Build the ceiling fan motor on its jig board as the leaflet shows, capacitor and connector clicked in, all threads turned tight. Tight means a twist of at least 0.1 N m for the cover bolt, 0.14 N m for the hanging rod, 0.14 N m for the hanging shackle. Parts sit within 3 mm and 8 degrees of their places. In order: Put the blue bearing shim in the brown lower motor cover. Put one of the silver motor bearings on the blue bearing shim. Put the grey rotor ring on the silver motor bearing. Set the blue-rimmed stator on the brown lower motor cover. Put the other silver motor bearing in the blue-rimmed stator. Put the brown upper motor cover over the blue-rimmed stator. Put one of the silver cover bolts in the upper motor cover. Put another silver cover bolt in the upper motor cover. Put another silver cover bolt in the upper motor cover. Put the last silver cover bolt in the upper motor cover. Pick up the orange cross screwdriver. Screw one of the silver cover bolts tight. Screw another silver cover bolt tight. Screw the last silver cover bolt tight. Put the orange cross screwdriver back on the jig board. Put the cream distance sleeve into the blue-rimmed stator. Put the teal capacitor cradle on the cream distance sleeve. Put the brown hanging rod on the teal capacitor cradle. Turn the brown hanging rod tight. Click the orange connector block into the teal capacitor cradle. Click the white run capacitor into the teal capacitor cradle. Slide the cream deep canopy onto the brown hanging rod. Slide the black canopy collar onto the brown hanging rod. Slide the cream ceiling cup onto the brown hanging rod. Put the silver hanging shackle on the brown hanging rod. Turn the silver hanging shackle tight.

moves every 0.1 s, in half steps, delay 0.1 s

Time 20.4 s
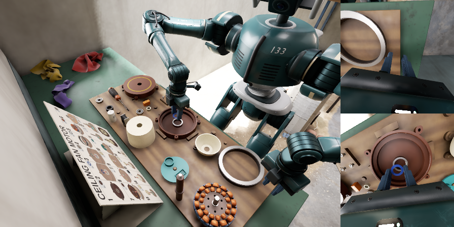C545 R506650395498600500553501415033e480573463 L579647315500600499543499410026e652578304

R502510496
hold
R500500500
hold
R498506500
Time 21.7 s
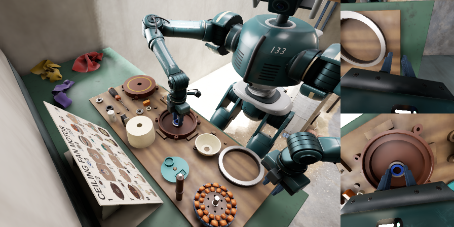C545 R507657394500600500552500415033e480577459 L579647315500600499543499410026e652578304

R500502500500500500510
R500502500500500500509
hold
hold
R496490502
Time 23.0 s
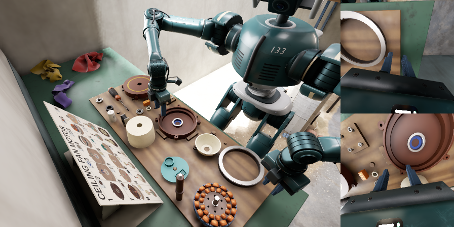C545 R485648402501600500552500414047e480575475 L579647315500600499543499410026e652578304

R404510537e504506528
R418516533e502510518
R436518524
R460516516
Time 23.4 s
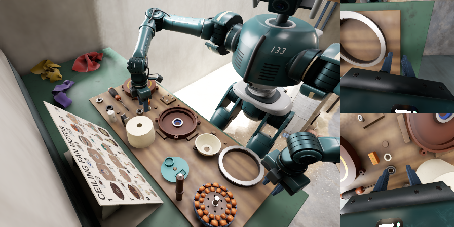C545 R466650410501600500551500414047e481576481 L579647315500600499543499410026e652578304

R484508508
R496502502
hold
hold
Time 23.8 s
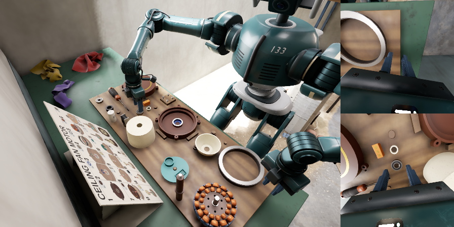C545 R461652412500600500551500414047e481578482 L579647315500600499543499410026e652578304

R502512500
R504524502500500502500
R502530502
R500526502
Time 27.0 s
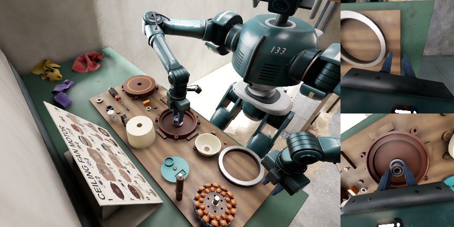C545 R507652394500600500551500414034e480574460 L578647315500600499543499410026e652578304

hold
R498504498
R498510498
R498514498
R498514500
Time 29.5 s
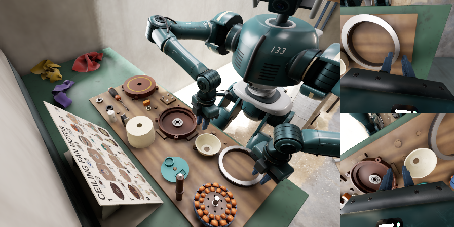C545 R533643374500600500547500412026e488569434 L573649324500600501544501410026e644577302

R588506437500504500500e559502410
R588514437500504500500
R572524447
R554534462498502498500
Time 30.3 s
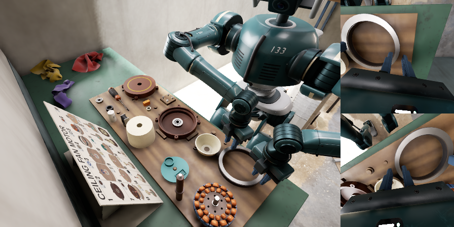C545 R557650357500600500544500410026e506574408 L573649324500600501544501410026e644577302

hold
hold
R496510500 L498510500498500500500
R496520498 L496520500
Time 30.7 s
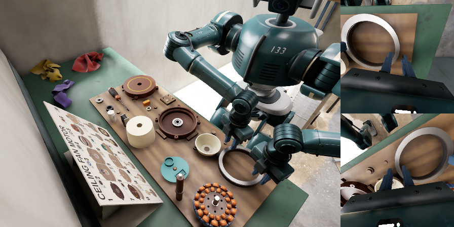C545 R557650357500600500544500410026e506574408 L573649324500600501544501410026e644577302

R496526498 L496526498498500500500
R500524498 L498526498
R500522500 L500522500
R500518500 L500518502
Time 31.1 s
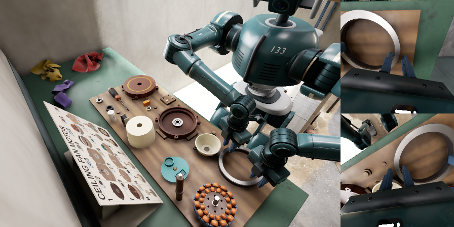C545 R556655357500600500544500410026e506577408 L573655324500600500544500410026e642579302

R500510500
hold
R500500500
R500500500500500500480 L500500500500500500481
hold
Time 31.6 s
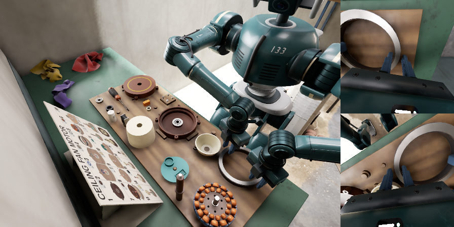C545 R556657357500600500544500410026e506578408 L573656324500600500544500410026e642580302

hold
hold
hold
hold
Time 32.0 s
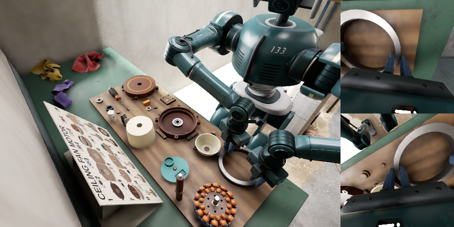C545 R556657356500600500544500410015e506578407 L573656324500600500543500410015e642580302

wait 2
R500482502 L502482498
R500462502 L500462498
R498438502 L500438498e510474504
R496428504 L498426500e504468506
R486424506 L488422502
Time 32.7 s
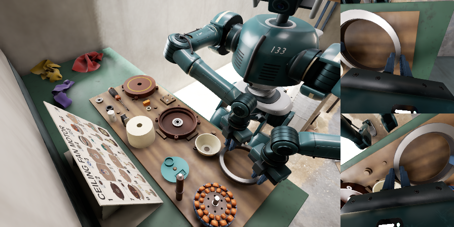C545 R556651356500600500544500410015e506575408 L573650324500600500543500410015e643577302

R474432510 L474432506
R454458514 L454458512
R442486518 L442486516
R446508516 L448510514
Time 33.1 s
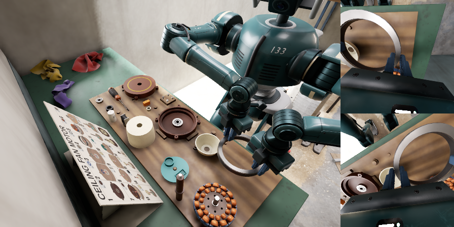C545 R551638358500600500544500410015e502569413 L568638326500600500543500410015e639572302

R462518512 L464518510
R484512508 L484514504500500502500
R494502504500502502500e500492502
hold
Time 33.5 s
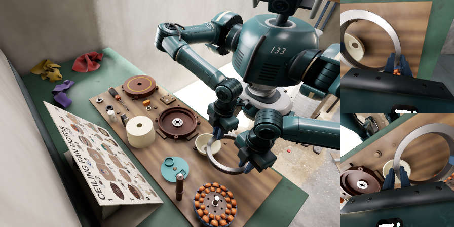C545 R543641360500600500544500410015e497570418 L560641328500600500543500410015e630572302

hold
hold
B500498500
B500493500
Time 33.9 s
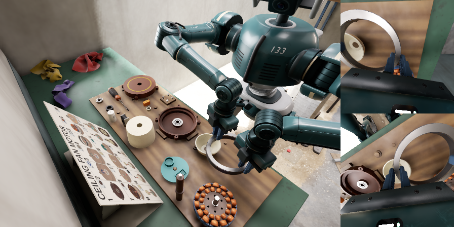C545 R543641360500600500544500410015e498569418 L560641328500600500543500410015e630572302

B500488500
B500484500
B500480500
B501476501
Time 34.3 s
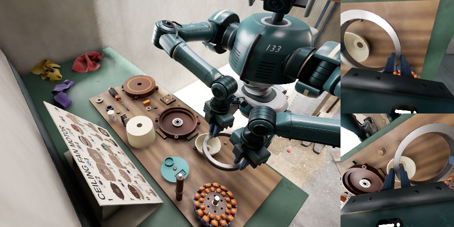C545 R540641364500600500544500410015e495569421 L556641332499600500543500410015e627572305

B501472501
B501469500
B501466500
B501464500
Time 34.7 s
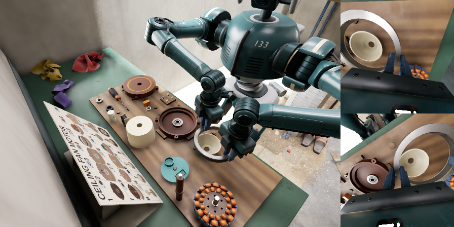C545 R532641373500600500544500410015e487569430 L549641341499600500543500410015e620572314

B501462501
B501461501
B501461501
B501462500
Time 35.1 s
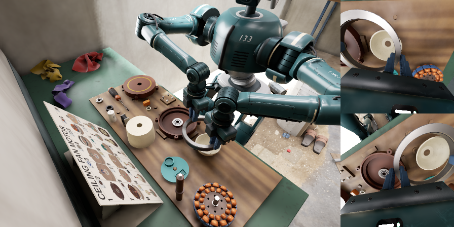C545 R521641385500600500545500410015e477569441 L538641353500600500543500410015e610572325

B501462500
B501464500
B501465501
B501468501
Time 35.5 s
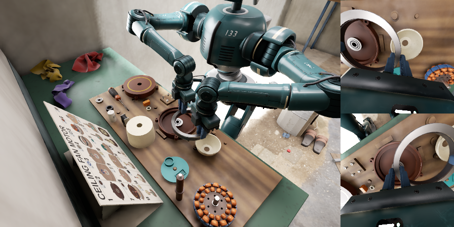C545 R511641397500600500545500410015e466569453 L527641364500600500543500410015e599572337

B501470501
B500474500
B500478500
B500482500
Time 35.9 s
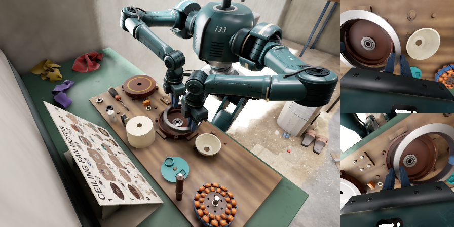C545 R503641405500600500545500411015e458569462 L520641373500600500544500410015e591572347

B501487500
B501491500
hold
hold
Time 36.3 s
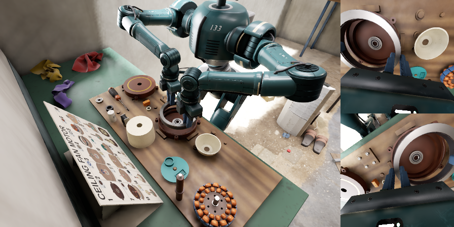C545 R499641409500600500545500411015e454569466 L516641377500600500544500410015e587572351

hold
R498512500500500500500 L498512500
R496524500 L496524500
R496528500 L496528500
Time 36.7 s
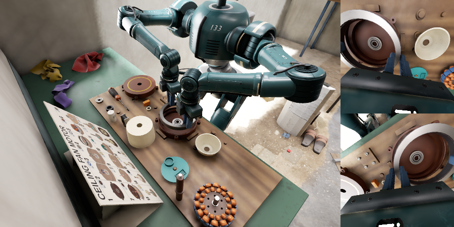C545 R499643409500600500545500411015e453570466 L516643377500600500544500410015e586573351

R498522500500500500500 L500522500
L502512502
L500502500
hold
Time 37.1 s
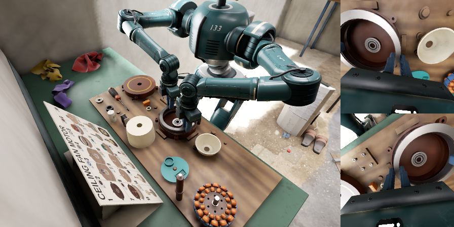C545 R499648409500600500545500411015e453573466 L516647377500600500544500410015e585575351

hold
R500498504 L500498504498500498500
R500502508498500498500 L498500508
L498502506
R500502502 L500502502500500498500
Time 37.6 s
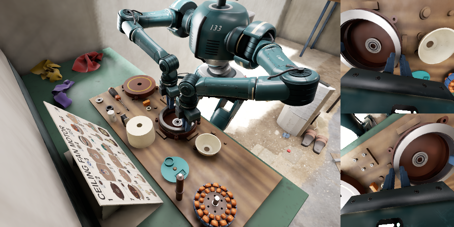C545 R499648410501600499545499411015e453573467 L515648378500600499544499410015e584575351

R500504500 L502504500
R500506500 L502508500
R500508502 L500510502
R500510500 L500510500
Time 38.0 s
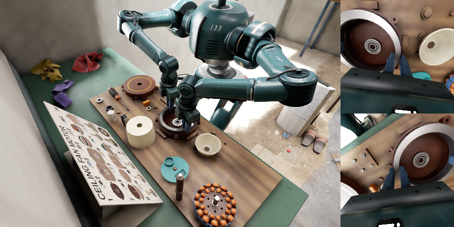C545 R499650410501600499545499411015e452574467 L515650378501600500544499410015e583575351

R500508500 L500510500
R500506500 L500506500
hold
hold
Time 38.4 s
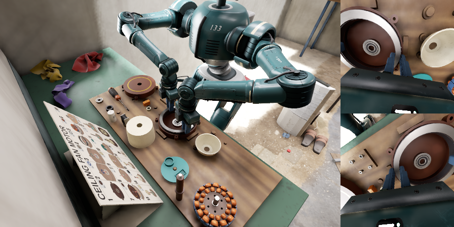C545 R499652410501600499545499411015e452575466 L515652378501600500544499410015e583577351

R500500500500502500510 L500500500500500500510
R500500500500502500509 L500500500500500500509
R500502500500500500500
hold
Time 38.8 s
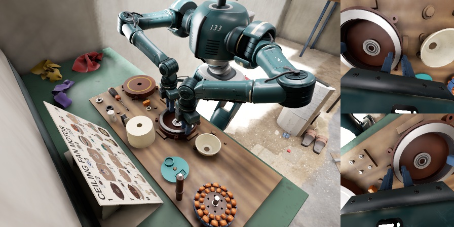C545 R499652410501600499545499411024e452575466 L515652378501600500544499410024e583577351

R500498502500502500500 L500496500
R496480502500508500500 L500474500500498500500
R484464504500520500500 L502450492500496500500
R452460512500540500500 L514448458500486500500
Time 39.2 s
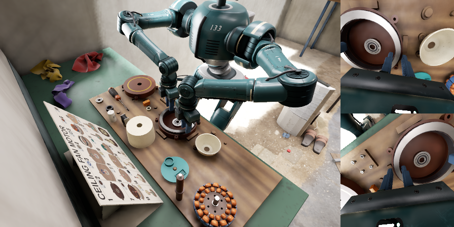C545 R498650410501600499541499409024e452575467 L515648378501600500544499410024e583576351

R420466521500556500523 L523460422500476500504e554488502
R396476525500562500500 L529470398500474500500e556492504
R388486527502562500500 L531476390500476500500
R386492527502558500500 L531482390500476500500
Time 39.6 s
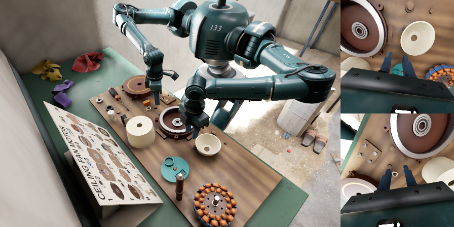C545 R481643415501600499503499400038e446570477 L520640361501600500558499418028e592573351

R386496527500556500500 L531484390500478500500
R386500529500554500500e478496560 L529484392500478500500
R386500529500554500500 L531486390498478500500
R386502527502556500500 L531488388498478500500
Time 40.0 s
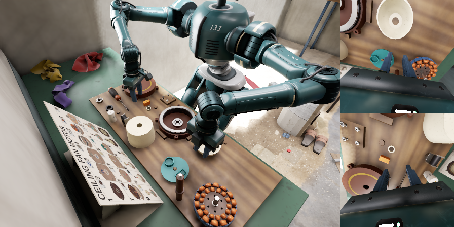C545 R457643420500600499463499407047e440570491 L526636339500600501570500429028e600575352

R386504527502556500500 L533490388498478500500
R386506527502554500500 L531492390500476500500e486498498
R388508527500554502500 L529494396498476500500e476498496
R388510527500558502500 L523500416498476500500e474498496
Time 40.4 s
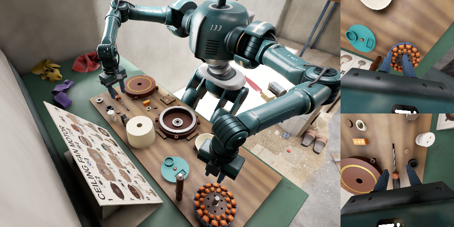C545 R433644426501600500430500429047e437572499 L532634315500600501581501442028e599575352

R390512527500560500500 L516506442498480500500
R396514525500562500500 L508504468498488500500
R410520523500562500500 L502502490
R444528514500544500500
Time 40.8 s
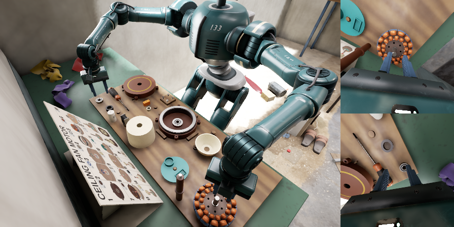C545 R411646432500600500406500466047e437575501 L535635304500600500588500452028e595575351

R476534506500524500500
R496524500500508502500
hold
L500500500
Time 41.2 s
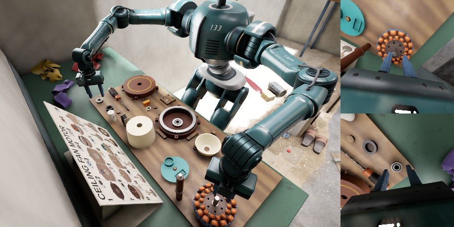C545 R406652433500600500402500482047e436579500 L535635305500600500587500452028e595575351

hold
L498502500
L490516498500502500500
L484530496502504498500
L486538498502504498500
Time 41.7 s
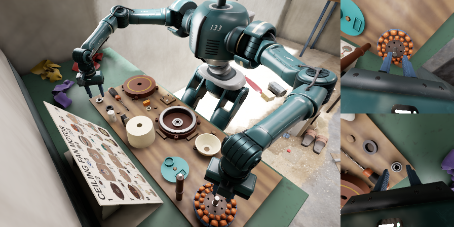C545 R406652433500600499402500482047e436579500 L534636304500600500587500451028e594576351

L494538498
L500538500
L502538500
L500530500
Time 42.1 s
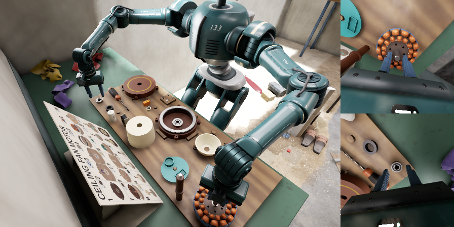C545 R406652433500600499402500481047e436579500 L533644304501600501586500450028e591579350

L500520500
L500508500
hold
hold
